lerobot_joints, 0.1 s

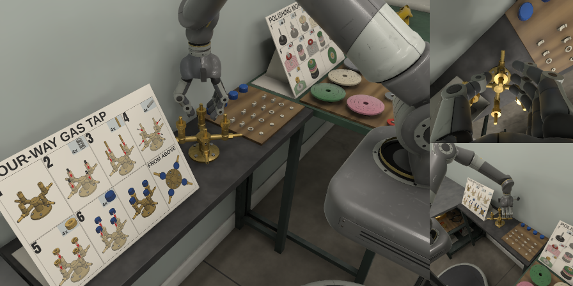R joints -21 44 -38 97 -130 -60 -63, 631 -63 117, 0 0 -100, -67 -75 0, 39, tips 0 -32 176, 30 30 178, 0 30 178, -30 30 178. Torso joints 755. Base. Camera 8 666 727, 49 -62 -61, -79 -62 0
{"j1.pos": -21.3, "j2.pos": 44.2, "j3.pos": -38.0, "j4.pos": 96.8, "j5.pos": -130.3, "j6.pos": -59.9, "j7.pos": -62.9, "grip.pos": 25, "thumb_x.pos": 0.0, "thumb_y.pos": -32.3, "thumb_z.pos": 175.8, "index_x.pos": 30.3, "index_y.pos": 29.9, "index_z.pos": 178.0, "middle_x.pos": 0.0, "middle_y.pos": 29.8, "middle_z.pos": 178.0, "ring_x.pos": -30.3, "ring_y.pos": 30.1, "ring_z.pos": 178.3, "t1.pos": 754.5, "forward.pos": 0.0, "left.pos": 0.0, "turn_left.pos": 0.0}

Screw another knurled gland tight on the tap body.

{"j1.pos": -21.3, "j2.pos": 44.2, "j3.pos": -38.0, "j4.pos": 96.8, "j5.pos": -130.3, "j6.pos": -59.8, "j7.pos": -62.8, "grip.pos": 14, "thumb_x.pos": 0.0, "thumb_y.pos": -24.8, "thumb_z.pos": 175.8, "index_x.pos": 30.3, "index_y.pos": 23.7, "index_z.pos": 178.0, "middle_x.pos": 0.0, "middle_y.pos": 23.6, "middle_z.pos": 178.0, "ring_x.pos": -30.3, "ring_y.pos": 23.3, "ring_z.pos": 178.3, "t1.pos": 754.5, "forward.pos": 0.0, "left.pos": 0.0, "turn_left.pos": 0.0}
